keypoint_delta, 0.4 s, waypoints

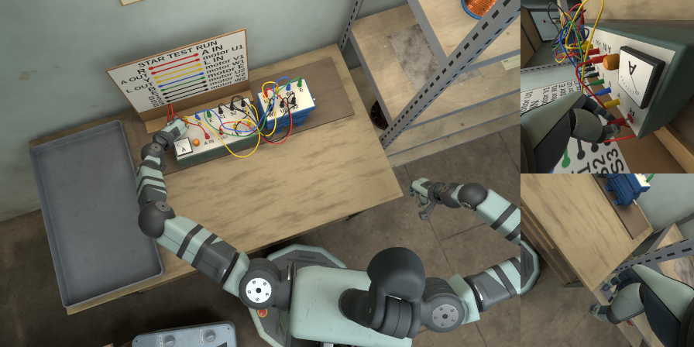R 498 1296 232, 13 94 -30, -40 33 86, 17, tips 13 18 104, 13 60 105, 5 36 63, -8 34 56. L -298 1321 499, -34 69 65, -90 -3 -44, 1, tips 12 -30 104, 13 -50 106, 5 -38 53, -8 -36 47. Base. Camera 2268, 0 97 24, 100 0 0

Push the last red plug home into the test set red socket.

R500500500501498496498501503t500500500i500500500m501500500r500500500 L495505492511494512503492508t502487496i502514496m500500500r500500500 B500500500
